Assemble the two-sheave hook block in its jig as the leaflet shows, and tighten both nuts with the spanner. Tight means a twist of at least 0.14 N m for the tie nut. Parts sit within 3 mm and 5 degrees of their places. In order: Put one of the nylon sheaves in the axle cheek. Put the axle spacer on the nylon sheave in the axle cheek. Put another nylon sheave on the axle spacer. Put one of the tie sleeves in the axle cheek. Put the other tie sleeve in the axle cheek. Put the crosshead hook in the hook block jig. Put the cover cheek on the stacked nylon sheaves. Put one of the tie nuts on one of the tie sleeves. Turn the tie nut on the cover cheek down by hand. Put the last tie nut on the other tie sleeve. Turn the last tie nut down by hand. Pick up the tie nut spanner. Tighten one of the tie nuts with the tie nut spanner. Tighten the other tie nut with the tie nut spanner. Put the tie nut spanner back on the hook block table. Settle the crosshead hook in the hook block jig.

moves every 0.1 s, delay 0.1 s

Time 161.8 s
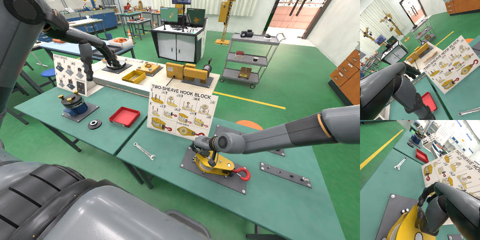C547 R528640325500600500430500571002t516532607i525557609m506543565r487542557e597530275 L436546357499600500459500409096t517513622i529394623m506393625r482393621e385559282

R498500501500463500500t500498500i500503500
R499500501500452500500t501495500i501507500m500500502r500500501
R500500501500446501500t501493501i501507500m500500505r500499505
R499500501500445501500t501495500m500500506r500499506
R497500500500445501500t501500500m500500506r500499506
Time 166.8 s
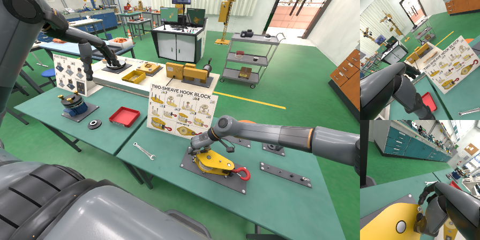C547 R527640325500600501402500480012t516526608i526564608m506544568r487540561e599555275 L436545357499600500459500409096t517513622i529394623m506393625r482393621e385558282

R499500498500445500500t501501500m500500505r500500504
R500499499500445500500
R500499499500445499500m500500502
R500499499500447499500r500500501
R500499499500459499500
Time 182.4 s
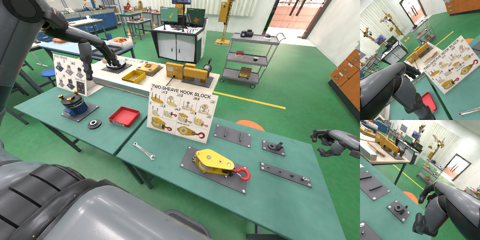C547 R653611311497599516522485596013t518526607i526566609m506544575r487540567e621579196 L436545357499600500459500409096t517513622i529394623m506393625r482393621e385558282

R516498469493497497500e499494487
R513497474494498497500e499495489
R509497480495498498500e500495492
R506497486496498499500e500496495
R504498491
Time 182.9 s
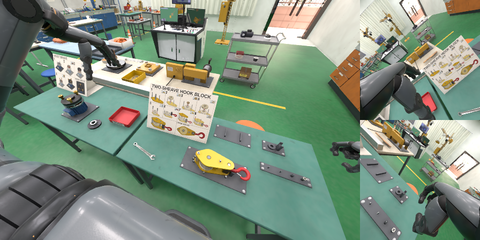C547 R659609297500600506517494598013t518526607i526566609m506544575r487540567e620577190 L436545357499600500459500409096t517513622i529394623m506393625r482393621e385558282

hold
hold
R500501500
R500510500
R500521500
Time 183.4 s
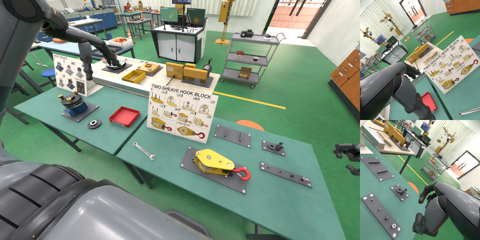C547 R659611296501600506517494598013t518526607i526566609m506544575r487540567e619577189 L436545357499600500459500409096t517513622i529394623m506393625r482393621e385558282

R500534500
R500543501
R500548500
R499548500500500499500
R499546500
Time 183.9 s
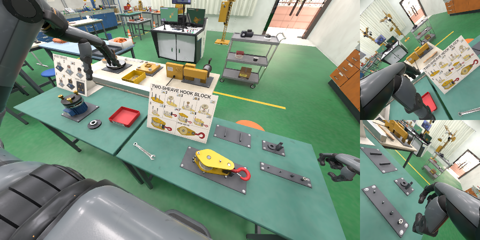C547 R659633296501600505517495598013t518526607i526566609m506544575r487540567e616585190 L436545357499600500459500409096t517513622i529394623m506393625r482393621e385558282

R499542501
R500532500
R500522500
R500511500
hold
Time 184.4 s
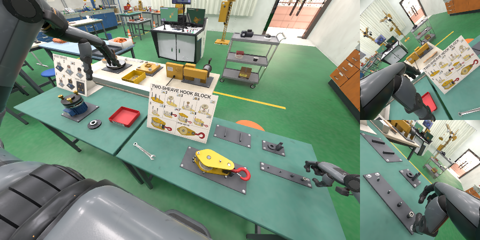C547 R659648296501600505517495598013t518526607i526566609m506544575r487540567e613591193 L436545357499600500459500409096t517513622i529394623m506393625r482393621e385558282

hold
hold
R499509499500499500500
R499518499
R499520499
R500515500
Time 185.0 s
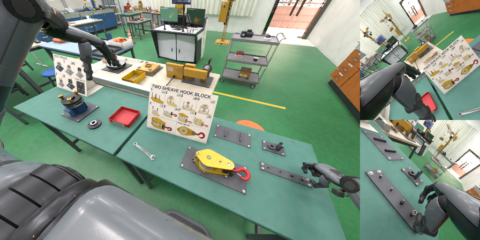C547 R659653296501600505516495599013t518526607i526566609m506544575r487540567e612593194 L436545357499600500459500409096t517513622i529394623m506393625r482393621e385558282

R499512500
R499509500
R500505500
hold
hold
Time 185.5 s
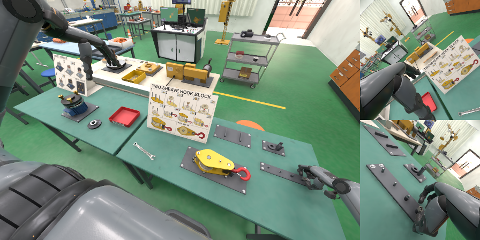C547 R659658296501600505516495599013t518526607i526566609m506544575r487540567e611594195 L436545357499600500459500409096t517513622i529394623m506393625r482393621e385558282

hold
Rt500505500i500495500
hold
hold
Ri500495500
Rt500501500i500495500
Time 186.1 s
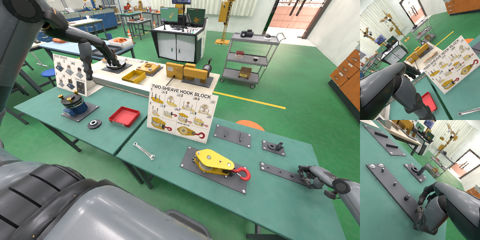C547 R659658296501600505516495599005t518531608i525561609m506544575r487540567e611595195 L436545357499600500459500409096t517513622i529394623m506393625r482393621e385558282

Rt500501500i500495500
Rt500502500i500495500
Rt500499500i500499500
Rt500502499i500498499m500500498r500500498
Ri500498498m500500497r500500497
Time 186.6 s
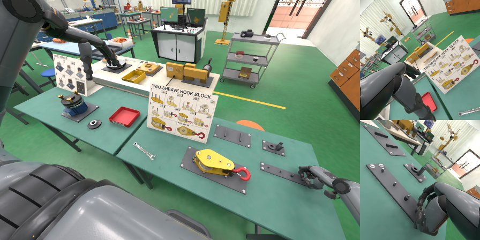C547 R659658296501600505516495599003t517530608i525557609m506544575r487540566e611594195 L436545357499600500459500409096t517513622i529394623m506393625r482393621e385558282

Rt501504498i500497498
Rm500500497r500500497
Ri500497499m500500497r500500497
Rt500503499m500500497
R500498500m500500497r500501498
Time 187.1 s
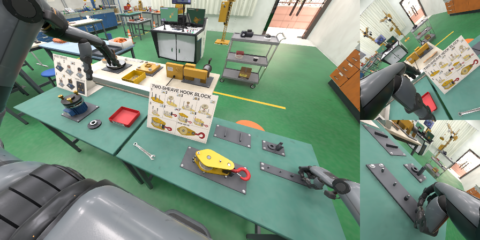C547 R659658296501600505516495599002t517532607i525556609m506544570r487540562e611594195 L436545357499600500459500409096t517513622i529394623m506393625r482393621e385558282

R500495500r500501498
R500490500500499500500
R499485500
R493477501500496500500
R483469502500490500500
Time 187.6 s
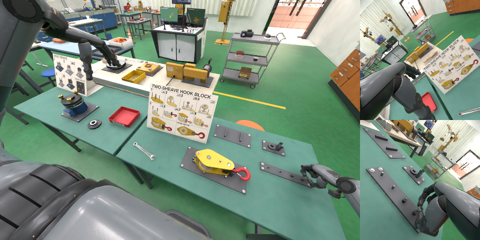C547 R658652296501600505513495599002t517532607i525556609m506544568r487541560e612592193 L436545357499600500459500409096t517513622i529394623m506393625r482393621e385558282

R475462503499486500500
R469460504499484500500
R464464506500481500500
R461473506500478500500
R458482506499475500500
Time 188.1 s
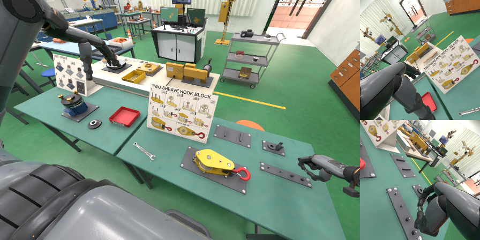C547 R641633299501600505482495598002t517532607i525556609m506544568r487541560e616584190 L436545357499600500459500409096t517513622i529394623m506393625r482393621e385558282

R455490507499473500500
R454496508499473500500
R452499508499473500500
R452499507500473500500
R452500507500473500500
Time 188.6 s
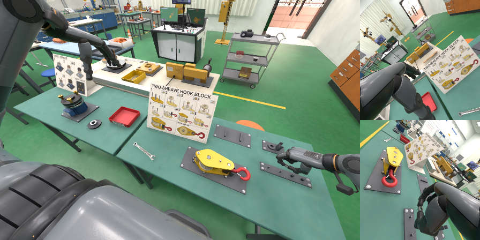C547 R616631303500600504437497578002t517532607i525556609m506544568r487541560e618585197 L436545357499600500459500409096t517513622i529394623m506393625r482393621e385558282

R452500507499473500500
R453499508499473500500
R453499508499473500500
R452500507500473500500
R452500507500473500500
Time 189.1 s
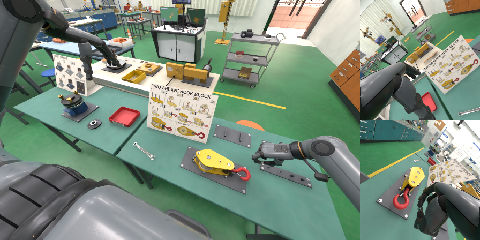C547 R590631307499600502407499537002t517532607i525556609m506544568r487541560e618588213 L436545357499600500459500409096t517513622i529394623m506393625r482393621e385558282

R452499507499473500500
R452499507499473500500
R453500507500474499500
R453502507500474499500
R455503507500475500500t502503500i500496498m500500499
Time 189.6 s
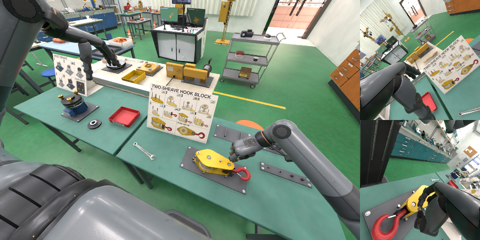C547 R565631312500600501401500488002t517532607i525556609m506544568r487541560e613592234 L436545357499600500459500409096t517513622i529394623m506393625r482393621e385558282

R462502506500478500500
R471502504500484500500
R483501502500491500500
hold
R499500500500499500500
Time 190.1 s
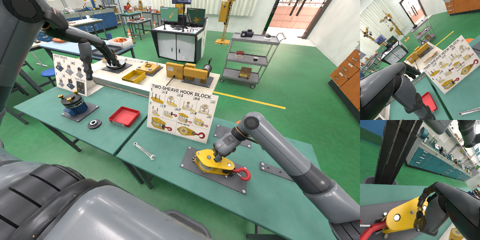C547 R552632314500600500407500463002t518531608i525556609m506544567r487541560e607592246 L436545357499600500459500409096t517513622i529394623m506393625r482393621e386558282

hold
hold
Re506491501
Re515476505
Re520465508
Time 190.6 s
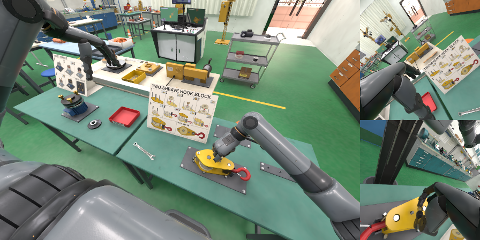C547 R552633314500600500407500463002t518531608i525556609m506544567r487541560e610588247 L436545357499600500459500409096t517513622i529394623m506393625r482393621e385558282

R500500499e518461509
Re515460509
Re511459511
R501500500e507459513
R501500500e504461512
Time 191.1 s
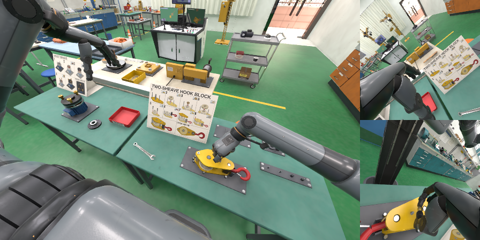C547 R552632314500600500407500463002t518531608i525556609m506544567r487541560e617566253 L436545357499600500459500409096t517513622i529394623m506393625r482393621e385558282

Re501462512
R500500499e498464512
R501500499499500500500e496467511
Re496479508
hold
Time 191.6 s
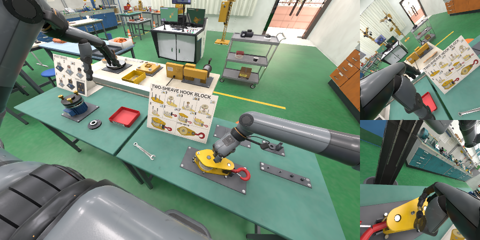C547 R552633314500600500407500464002t518531608i525556609m506544567r487541560e616550258 L436546357499600501459500409096t517513622i529394623m506393625r482393621e385559282

hold
hold
hold
R501505499
R502509498
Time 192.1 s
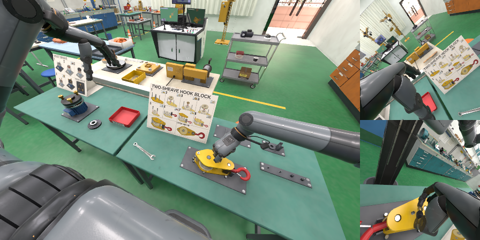C547 R552633314500600500407500463002t518531608i525556609m506544567r487541560e616550258 L436545357499600500459500409096t517513622i529394623m506393625r482393621e385558282

R503511498
R503509499
R501507499
R499504500
R498503500t500503499i500498499
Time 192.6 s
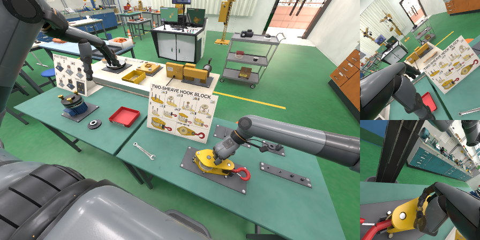C547 R553638313500600500407500463002t518531608i525556609m506544567r487541560e616552258 L436545357499600500459500409096t517513622i529394623m506393625r482393621e385558282

R498502500
R499502500
R499502500
hold
R499501499
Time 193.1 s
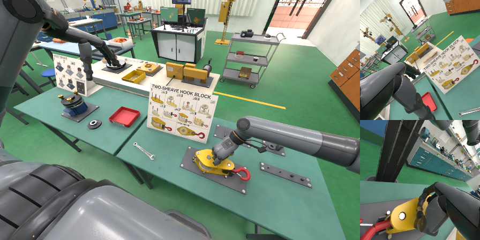C547 R552639313500600500407500463002t517531608i525556609m506544567r487541560e616553259 L436545357499600500459500409096t517513622i529394623m506393625r482393621e385558282

R500501500
hold
hold
R500501499
hold
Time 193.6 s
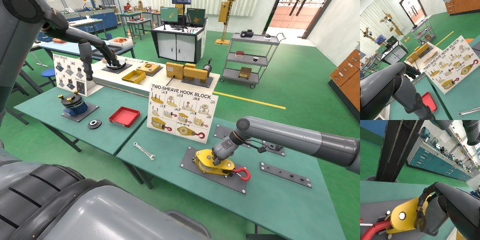C547 R552639313500600500407500463002t517531608i525556609m506544567r487541560e616553259 L436545357499600500459500409096t517513622i529394623m506393625r482393621e385558282

R501502500
hold
hold
Rt502504498
hold
R500499500501501500500
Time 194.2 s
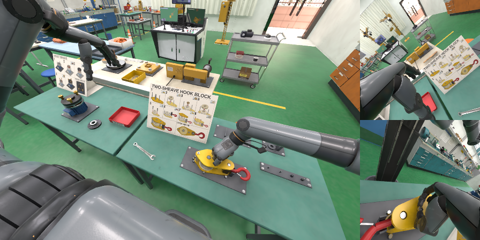C547 R553640313500600500407500463002t517531608i525556609m506544567r487541560e615553259 L436545357499600500459500409096t517513622i529394623m506393625r482393621e385558282

R500499500500506500500
R501500501500514500500
R501500501500531500500e512487483
R502500501500545499500
R502499501500541500500
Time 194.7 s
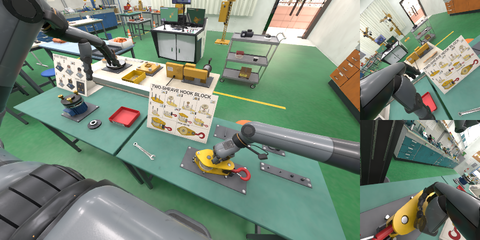C547 R553640314501600499400501505002t518532607i525556609m506544567r487541560e620548252 L436545357499600500459500409096t517513622i529394623m506393625r482393621e385558282

R501499501501530500500
R502500501501525500500e502481494
R502500501501523500500
R501500500500523500500
R500499499500523501500e511520478
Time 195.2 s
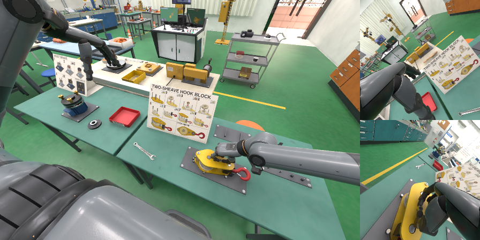C547 R554640314501600500414501552002t518532607i525557609m506544567r487541560e622540248 L436545357499600500459500409096t517513622i529394623m506393625r482393621e386558282

R500499499500524501500
R501499500501525500500
R501499501501526500500
R501499500500533500500
R501500500500545500500
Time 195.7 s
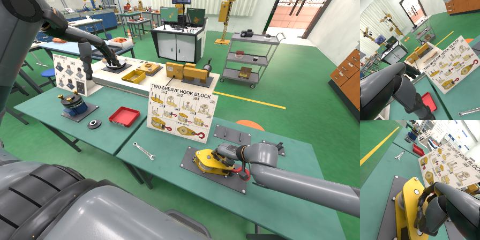C547 R554639314500600499449501586002t518532607i525556609m506544567r487541560e626559234 L436545357499600500459500409096t517513622i529394623m506393625r482393621e385558282

R502499500501555499500e491548492
R502499500501558499500
R502499500501558499500e478544518
R502500499500558499500
R501499499500550499500t500503499i500497498e472532529
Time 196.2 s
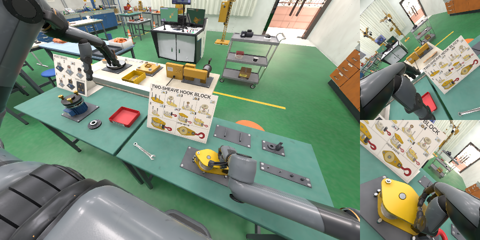C547 R555640313499600500547500588002t518531607i525556609m506544567r487541560e617583238 L436545357499600500459500409096t517513622i529394623m506393625r482393621e385558282

R501499499499536499500
R501500500499521499500
R501499500499509499500
hold
hold
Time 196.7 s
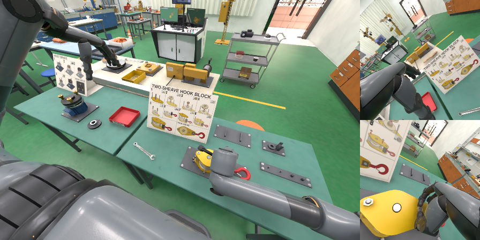C547 R555639312499600500575500566002t517531608i525556609m506544567r487541560e611589244 L436545357499600500459500409096t517513622i529394623m506393625r482393621e385558282

R500500500t501503499i500498499
R500500499500499500500t500501500i500499500
R500499499500496500500t500499500i500501500
R500500500500492500500t500498500i500502500
R500500500500484500500t500498500i500502500e511486495
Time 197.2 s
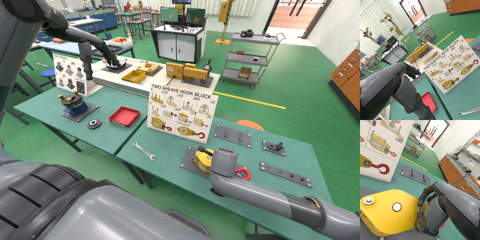C547 R555639312500600500571500571004t517530608i525557609m506544567r487541560e612588243 L436545357499600500459500409096t517513622i529394623m506393625r482393621e385558282

R500500500500476500500t500497500i500503500
R500500501500462500500t500495500i500507500m500500501r500500501
R500502502500449500500i501508500m500500504r500499504e527461476
R500502502500443500500t501499500m500500506r500499505
R499502501500442501500m500500506r500499505
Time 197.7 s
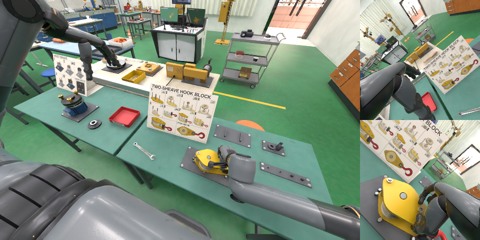C547 R554640313501600499504501600013t517525608i526566609m506544570r487540563e623572234 L436545357499600501459500409096t517513622i529394623m506393625r482393621e385559282

R498501500500444501500m500500504r500500503e512454499
R498501500500446501500r500500502
R500500501500458501500m500500501
R501500501500473501500m500500501
R500500500499481501500
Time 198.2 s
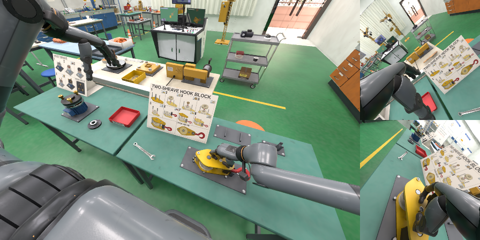C547 R554640314501600501429500570012t518527608i526566609m506544574r487540566e625550240 L436545357499600500459500409096t517513622i529394623m506393625r482393621e385558282

R500500499499483501500
R501501500499483500500
R501501501500483499500e485472524
R501501501500482499500e493495512
R499501500499476500500e503523500
